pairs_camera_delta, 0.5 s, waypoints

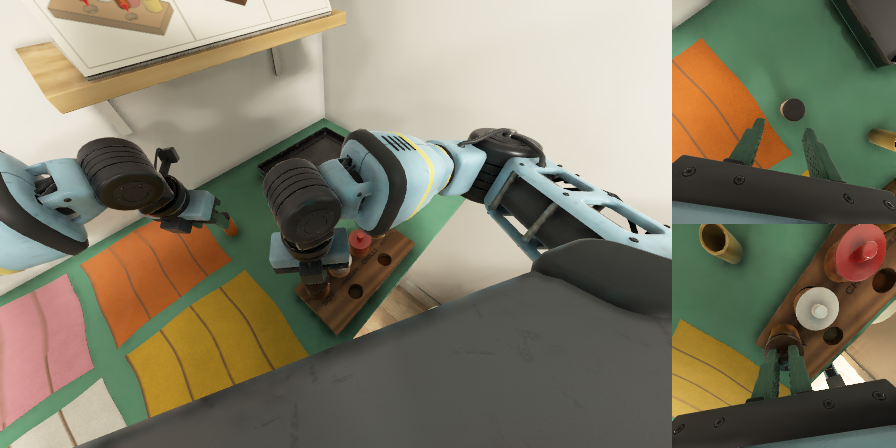R -38 97 416, 0 59 81, 100 -8 6, 13. L -274 -2 491, 2 30 95, 100 4 -3, 49. Base. Head -19 54. Camera 479, 0 -58 -81

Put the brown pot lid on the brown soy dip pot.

R: position x=+1 y=+3 z=+6 grip=-4 | base forward=+0 left=+0 turn_left=+0.0
